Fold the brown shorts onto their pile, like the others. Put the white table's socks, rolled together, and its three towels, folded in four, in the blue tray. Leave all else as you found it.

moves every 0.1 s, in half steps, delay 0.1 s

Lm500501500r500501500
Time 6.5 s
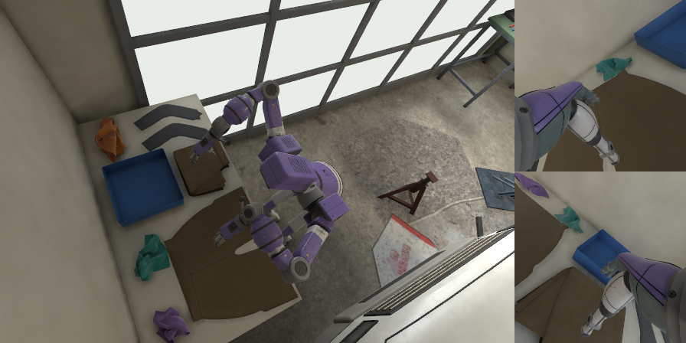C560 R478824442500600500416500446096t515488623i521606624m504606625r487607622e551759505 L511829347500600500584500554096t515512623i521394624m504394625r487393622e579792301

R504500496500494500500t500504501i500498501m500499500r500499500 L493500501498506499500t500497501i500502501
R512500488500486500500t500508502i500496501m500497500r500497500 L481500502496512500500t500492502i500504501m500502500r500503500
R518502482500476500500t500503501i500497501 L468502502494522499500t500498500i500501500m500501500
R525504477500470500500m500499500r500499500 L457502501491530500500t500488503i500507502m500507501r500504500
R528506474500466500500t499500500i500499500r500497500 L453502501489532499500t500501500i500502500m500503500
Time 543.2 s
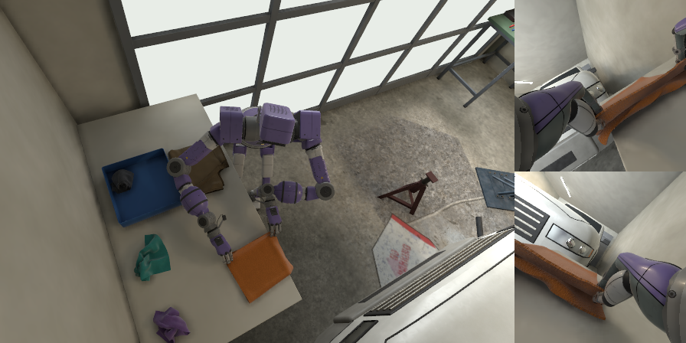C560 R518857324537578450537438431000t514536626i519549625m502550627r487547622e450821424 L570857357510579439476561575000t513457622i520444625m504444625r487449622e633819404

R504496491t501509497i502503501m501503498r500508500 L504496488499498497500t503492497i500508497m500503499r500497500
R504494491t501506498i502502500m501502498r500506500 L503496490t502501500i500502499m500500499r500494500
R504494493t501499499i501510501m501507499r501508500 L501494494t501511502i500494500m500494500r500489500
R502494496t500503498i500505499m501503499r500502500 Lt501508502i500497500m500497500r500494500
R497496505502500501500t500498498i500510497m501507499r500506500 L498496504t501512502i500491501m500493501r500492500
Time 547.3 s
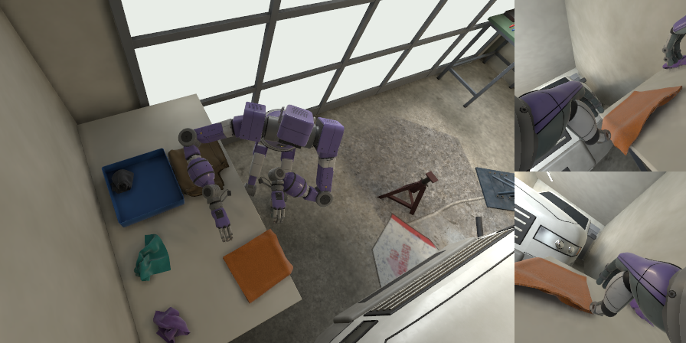C560 R514841349525579444522439424036t515521624i521572625m504572625r487573621e463808461 L571840371498578438492562578036t515479624i521428625m504428625r487427622e640841404

B502535468
B502537467
B501538466
B502539465
B502540465
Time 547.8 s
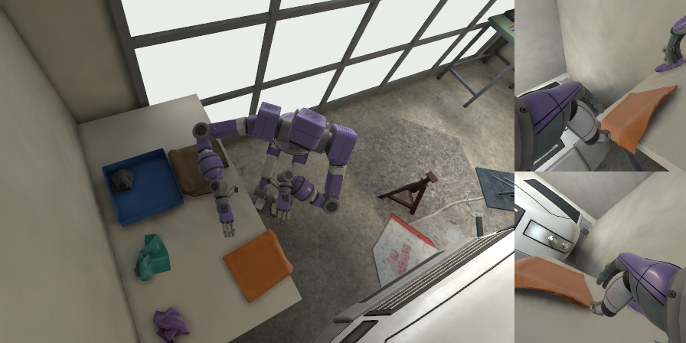C560 R517841354519579441514439422036t515521624i521572625m504572625r487573621e477808469 L576840369492578438500562579036t515479624i521428625m504428625r487427622e647841396

B502541464
L501500498 B502541463
B502541463
B502542462
B502542463
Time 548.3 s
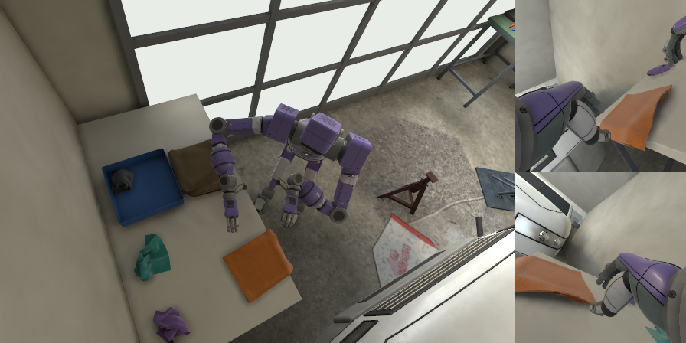C560 R522841360510579439502439421036t515521624i521572625m504572625r487573621e501808480 L582840366483578440512562578036t515479624i521428625m504428625r487427622e657841381

B502543462
B502543462
B502542463
B502541463
B502541463
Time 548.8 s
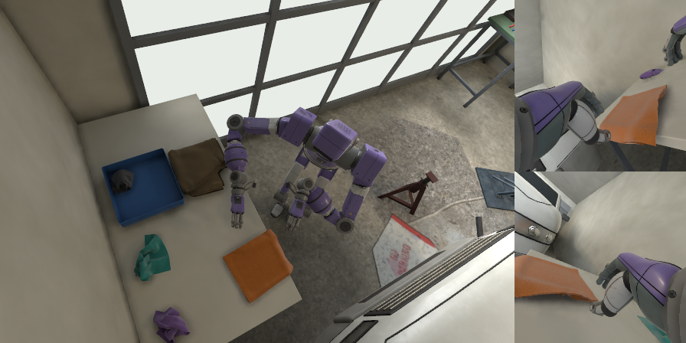C560 R528841365502579438491439422036t515521624i521572625m504572625r487573621e523808487 L588840363475578443522562575036t515479624i521428625m504428625r487427622e664841367

B502541463
B501540465
B501540465
B502539466
B502538466
